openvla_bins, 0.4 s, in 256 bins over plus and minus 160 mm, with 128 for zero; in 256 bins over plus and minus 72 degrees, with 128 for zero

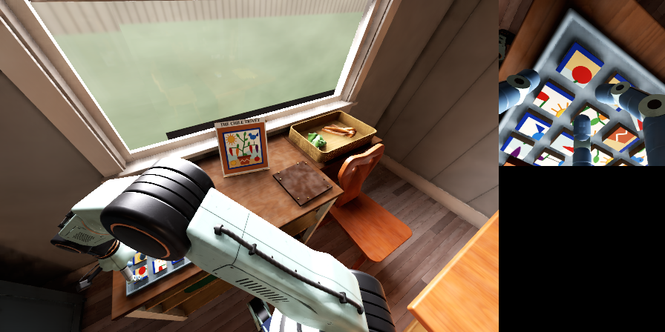R -387 334 567, 2 71 71, -56 -58 59, 49, tips 0 -52 147, 20 12 147, -20 12 147. Base. Camera 717, 0 -69 -72

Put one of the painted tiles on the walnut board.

117 144 142 129 134 135 88 128 128 128 128 128 128 128 128 128 128 128 128
